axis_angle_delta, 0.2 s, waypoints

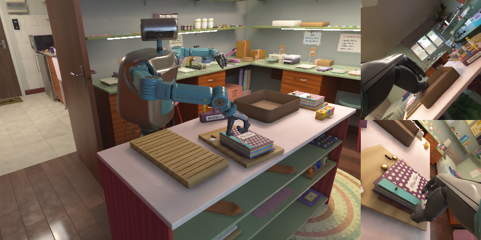R 622 -358 897, 1 0 -100, 74 67 1, 22, tips 16 21 107, 17 72 107, 6 43 74. L 387 515 1038, 45 -50 -74, -49 56 -67, 14, tips 15 -32 124, 21 -61 126, 4 -61 125. Base. Camera 735 -1372 1385, -32 87 -38, 94 34 -3

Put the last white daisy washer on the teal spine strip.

right position: -8.0 4.5 0.0; rotation: 0.02 0.02 1.00 11.8; gripper: 2.2; thumb: 0.0 0.0 0.0; index: 0.0 0.0 0.0; middle: 0.0 0.0 -0.1
left position: 0.0 0.1 0.0; gripper: 1.4; thumb: 0.0 0.1 0.0; index: 0.0 -0.1 0.0; middle: 0.0 0.0 0.0
